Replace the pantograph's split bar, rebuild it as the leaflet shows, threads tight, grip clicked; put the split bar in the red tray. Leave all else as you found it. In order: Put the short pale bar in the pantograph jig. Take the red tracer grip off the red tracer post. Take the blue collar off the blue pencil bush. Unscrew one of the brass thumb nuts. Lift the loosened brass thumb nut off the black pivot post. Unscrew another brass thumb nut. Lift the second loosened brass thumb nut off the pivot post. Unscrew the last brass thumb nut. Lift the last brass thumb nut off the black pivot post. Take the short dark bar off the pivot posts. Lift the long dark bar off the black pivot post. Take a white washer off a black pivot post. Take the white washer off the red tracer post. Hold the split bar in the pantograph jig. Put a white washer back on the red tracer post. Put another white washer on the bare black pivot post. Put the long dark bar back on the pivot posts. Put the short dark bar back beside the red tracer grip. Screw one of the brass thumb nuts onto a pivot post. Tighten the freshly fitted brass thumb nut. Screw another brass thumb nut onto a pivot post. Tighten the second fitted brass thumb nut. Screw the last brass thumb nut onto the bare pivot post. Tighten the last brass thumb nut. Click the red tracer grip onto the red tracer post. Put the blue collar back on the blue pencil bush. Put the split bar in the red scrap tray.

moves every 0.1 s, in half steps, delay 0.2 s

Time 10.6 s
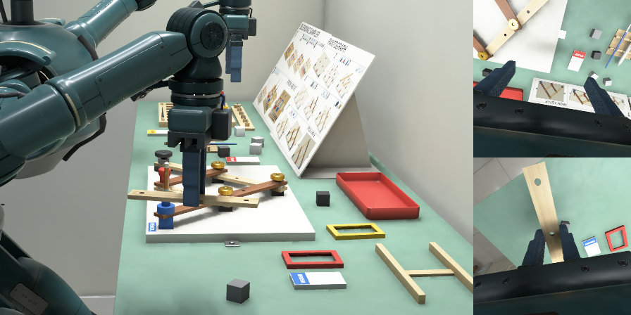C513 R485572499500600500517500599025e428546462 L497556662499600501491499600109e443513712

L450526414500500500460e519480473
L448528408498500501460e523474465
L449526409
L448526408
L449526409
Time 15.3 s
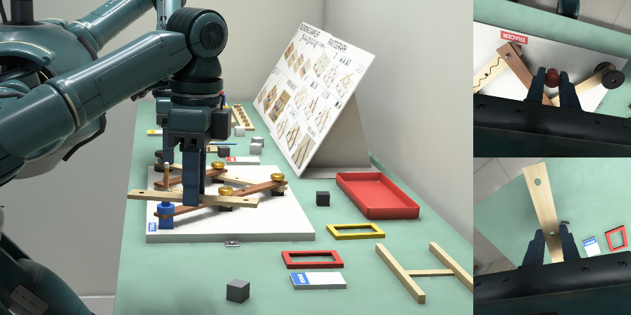C513 R485572499500600500517500599025e427547462 L467594629500600500491500600022e457508697

L500530500
L500512500
hold
L500502500
hold
L500500500
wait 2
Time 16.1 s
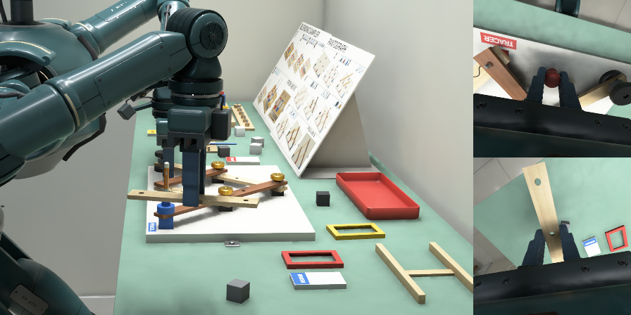C513 R485572499500600500517500599025e427546462 L466603630500600501491499600022e461513696

hold
L500500500500500500524
hold
hold
hold
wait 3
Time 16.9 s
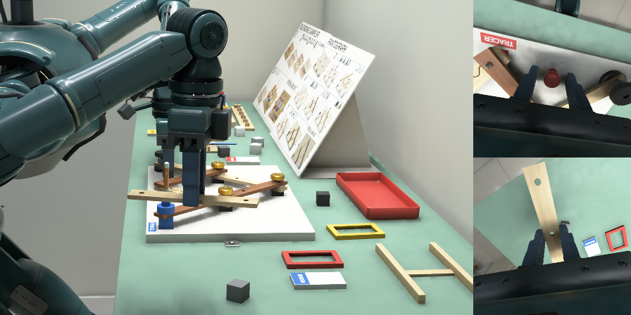C513 R485572499500600500517500599025e427546462 L466603630500600501491499600046e461513696

L500486500
L500466500
L500436500
L502410499
L499394496e455462515
L499394490e461462507
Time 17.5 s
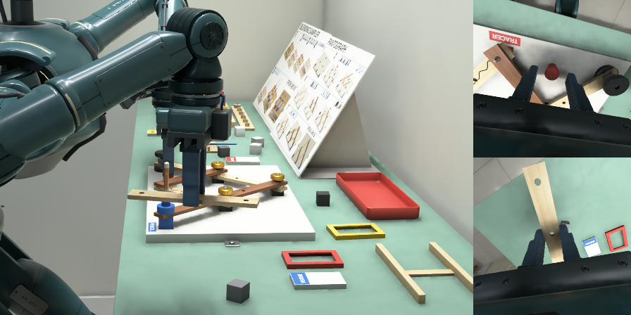C513 R485572499500600500517500599025e427546462 L467595630500600501491499600046e458510697

L502420459e492460470
L505456420e527460427
L507482394e545466399
L506494387e546476390
L505500388e540484392
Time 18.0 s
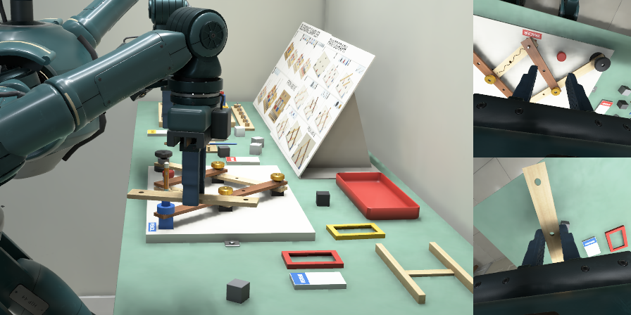C513 R485572499500600500517500599025e428546462 L467573621500600501491499600046e453500692

L506502390497500500500e533492393
L508502386e526498391
L506502387e518504392
L506500390e514510396
L508500396e508516401
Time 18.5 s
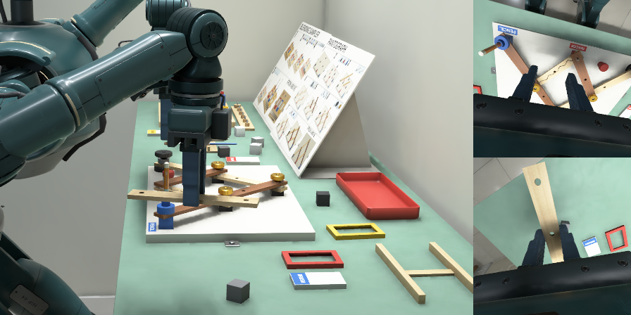C513 R485572499500600500517500599025e428546462 L469572590500600501491499600046e463496662

L507502415e503516421
L505502441e500512445
L502500469
hold
L502500499
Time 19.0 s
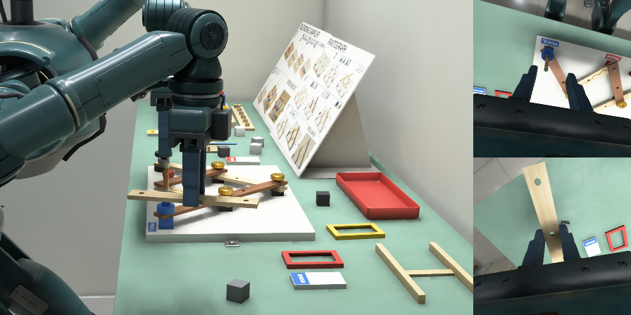C513 R485572499500600500517500599025e428546462 L470572566500600501491499600046e465499638

hold
hold
L503514500
L503532500
L503552500
L501568502
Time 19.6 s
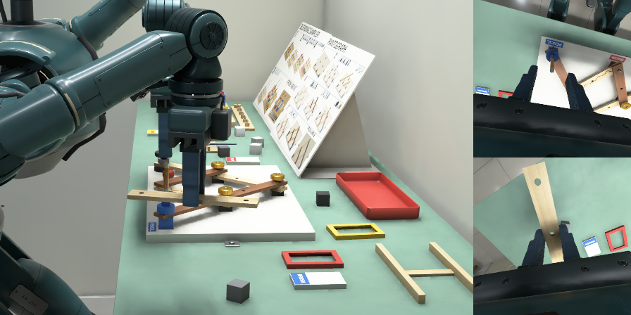C513 R485572499500600500517500599025e427546462 L471573565500600500491500600046e465500637

L501576502e511524482
L500574500
L500558500
L501540502
L500522500
